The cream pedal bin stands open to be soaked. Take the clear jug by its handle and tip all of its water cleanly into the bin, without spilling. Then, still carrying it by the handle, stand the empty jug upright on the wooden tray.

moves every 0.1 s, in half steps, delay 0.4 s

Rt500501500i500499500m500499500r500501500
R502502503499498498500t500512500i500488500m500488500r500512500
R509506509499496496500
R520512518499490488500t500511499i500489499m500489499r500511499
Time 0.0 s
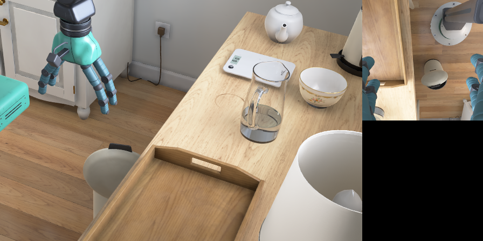C536 R456672502500600500407500537126t518426647i518574647m482574647r482426647e396581537

R534520527497484482500t500507499i500490499m500490499r500510499
R543526536495478476500t500506500i500489500m500489500r500511500
R551530540494472475500t500505500i500488500m500488500r500512500
R553532543492470471500t500506500i500488500m500488500r500512500
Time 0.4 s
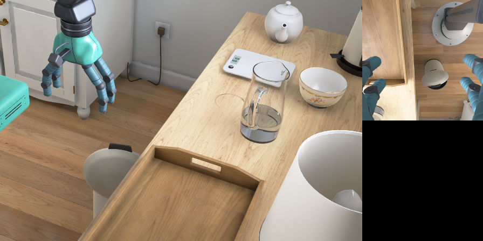C536 R458673503504600499406504534107t518438647i518562647m482562647r482438647e395581538

R553534543490470473500t500507500i500488500m500488500r500512500
R552532544490470473500t500508500i500488500m500488500r500512500
R553530546490468473500t500508500i500488500m500488500r500512500
R554528547488468474500t500509500i500488500m500488500r500512500
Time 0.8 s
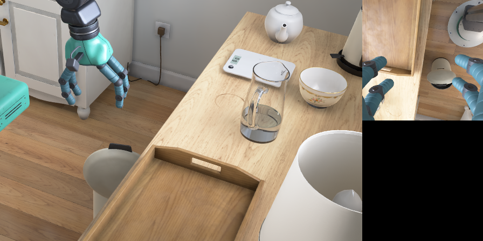C536 R469679511521598497403521516087t518445647i518549647m482549647r482451647e395581539

R552528548487470475500t500509500i500488500m500488500r500512500
R552530548482472476500t500510500i500488500m500488500r500512500
R551532547481472477500t500512500i500495500m500495500r500505500
R551530547479474478500t500512500i500495500m500495500r500505500
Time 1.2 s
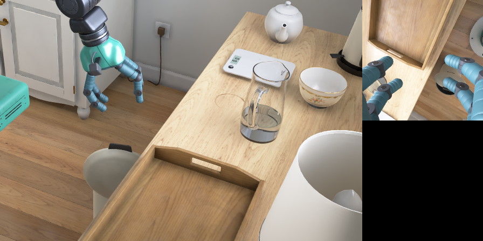C536 R480685520539592496408538493064t518455646i518535647m482535647r482465647e398581540

R551530550478476479500t500512500
R553528556478476479500t500503499i500493498m500493498r500507498
R554528557475476479500t500511496i500479493m500479493r500521493
R553528553473478480500t500505499i500493498m500493498r500507498
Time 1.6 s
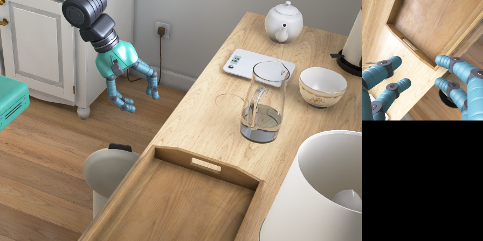C536 R491691529553584494418549470041t518469647i518525647m482525647r482475647e406583541

R551530547470482482500t500513497i500486495m500486495r500514495
R550532542465484483500t500498503i500512504m500512504r500488504
R549534541463486483500t500496502
R548532539463488483500
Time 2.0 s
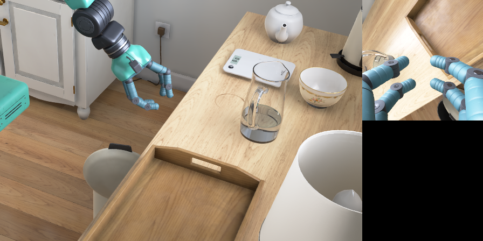C536 R501697540566574489432553449016t518479644i518511643m482511643r482489643e419587546

R547530540464488481500
R547530540464488481500
R545530539463490480500
R544528537463490480500
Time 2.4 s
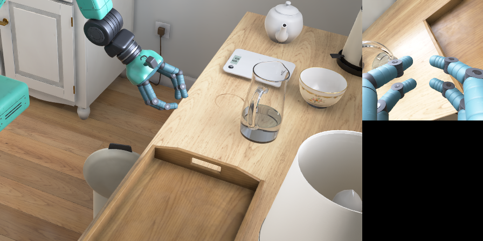C536 R512703548575562479444544430027t518478646i518521646m482521646r482479646e434595555

R543526538462490478500
R541526537462492478500
R540526538464492477500
R540526535464492474500
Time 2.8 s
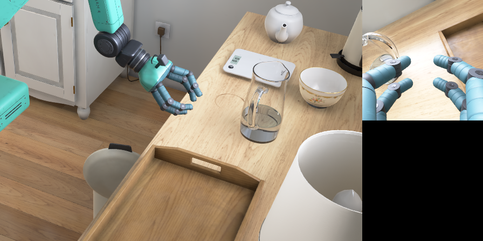C536 R523709556585543471456529415030t518477646i518523647m482523647r482477647e448608567

R539526531464492474500
R538526525467492475500
R539524516474492477500
R535520507481494484500
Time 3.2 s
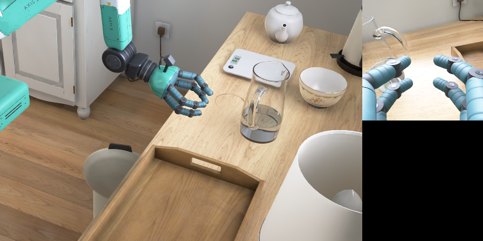C536 R530713563592523467463515408030t518477646i518523647m482523647r482477647e459625577

R529514499489498491500
R519506496
R508502497499500498500
hold
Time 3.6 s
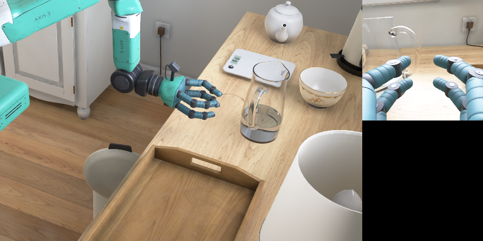C536 R538717567595503469469501405030t518477646i518523647m482523647r482477647e466641581

hold
hold
R508494504500502500500
R519490506
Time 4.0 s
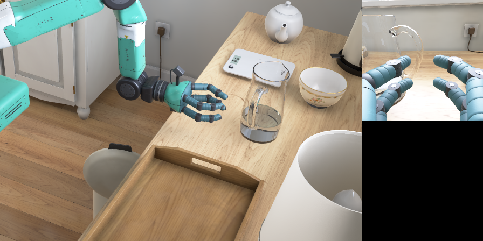C536 R540718566595500469469500405030t518477646i518523647m482523647r482477647e468644580

R537490500500504500500
R552494487
R562498480
R561500478
R553498481
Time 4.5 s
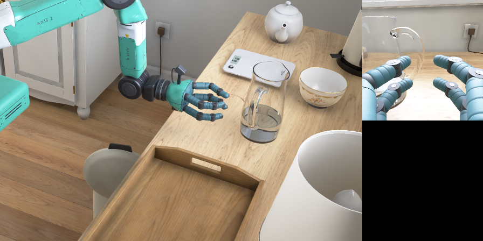C536 R544717567595500468468500405030t518477646i518523647m482523647r482477647e468643580

R544498486
R530500491
R518502494
hold
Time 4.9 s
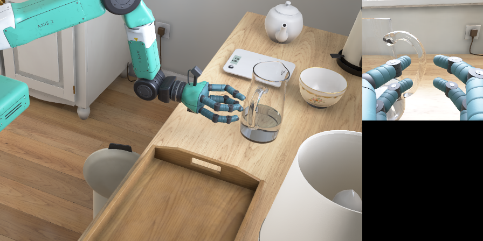C536 R554717563594500467467500406030t518477646i518523647m482523647r482477647e471646575

hold
hold
Rt500505500i500495500m500495500r500505500
hold
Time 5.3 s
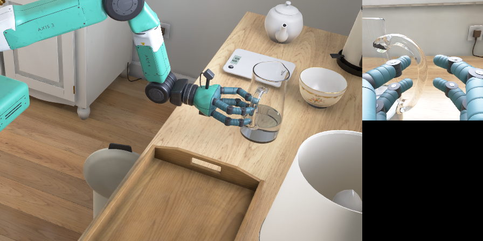C536 R560717561594500467467500406030t518477646i518523647m482523647r482477647e472647573

Ri500495500m500495500r500505500
Rt500505500i500495500m500495500r500505500
Rt500505500i500495500m500495500r500505500
Ri500495500m500495500r500505500
Rt500499500i500495500m500495500r500500499
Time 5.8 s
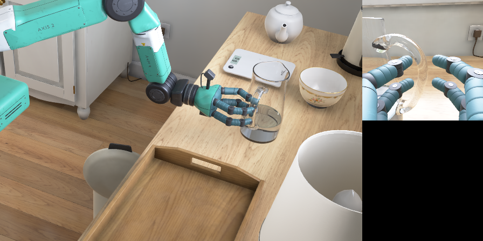C536 R560717561594500467467500406022t518481646i518519647m482519647r482481647e472647573

Ri500495500m500495500
Ri500500499m500495500
Rt500513495i500486494m500487494r500517494
Rt500524490i500473485m500474485r500532485
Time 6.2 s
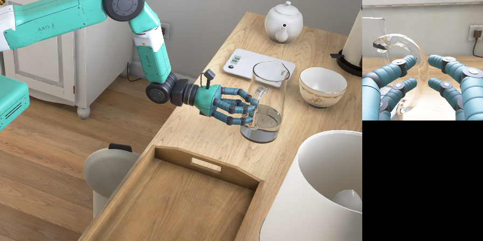C536 R560717561594500467467500406014t518484647i518515647m482514647r482484647e472647573

Rt500531483i500462475m500463474r500542474
R500498500503500498500t500529484r500540476
R499498498511498495500t500527484
R499496498517498490500t501527485r500538477
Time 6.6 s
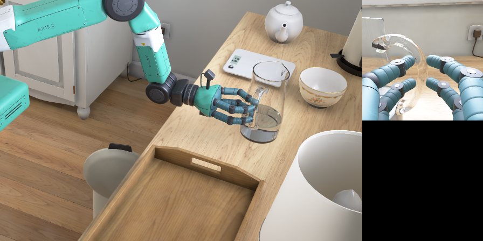C536 R560717561594500467467500406010t518485646i518512646m482511646r482485646e472647573

R499492498521498488500i500463476r500537477
R500486500521500488500
R499478498519500489500i500465477r500534479
R500466500517500490500
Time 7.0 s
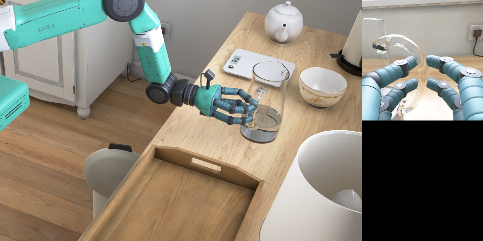C536 R560717561595500468468504405009t517486646i518511646m482511646r482487645e472648572

R500460500t503530483i500467478m500459473r500530481
R500458500508500494500i500468479r500528483
R500458500510500493500r499526484
R500466500
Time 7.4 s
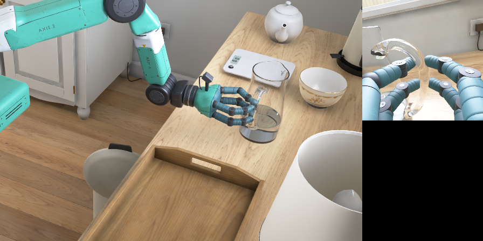C536 R560715561595497468469517407009t516484647i518509645m482515647r482491645e472646572

R500478500510500493500
R498488501
Ri499469479m499457472r499525484
R497492500i499469480m499457473r499525485
